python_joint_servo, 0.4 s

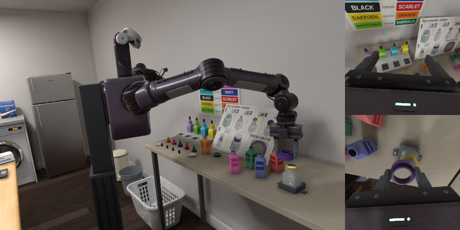R joints 110 35 -135 54 -71 32 -107, 607 -402 143, 0 1 -100, 58 -81 -1, 56. L joints 87 119 -52 144 -60 8 -53, 409 356 365, 79 -10 -61, -6 -99 9, 110. Torso joints 751. Base. Camera -37 -1143 509, 25 95 -18, 96 -27 -9
right.servo_j([1.915, 0.614, -2.358, 0.948, -1.243, 0.566, -1.875])
right.gripper.move(0.056)
left.servo_j([1.523, 2.077, -0.908, 2.506, -1.045, 0.146, -0.931])
left.gripper.move(0.110)
torso.move(0.751)
base.move(0.000, 0.000, 0.000)

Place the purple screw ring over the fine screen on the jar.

right.servo_j([1.871, 0.588, -2.380, 0.845, -1.239, 0.602, -2.044])
right.gripper.move(0.046)
left.servo_j([1.523, 2.076, -0.907, 2.506, -1.046, 0.146, -0.930])
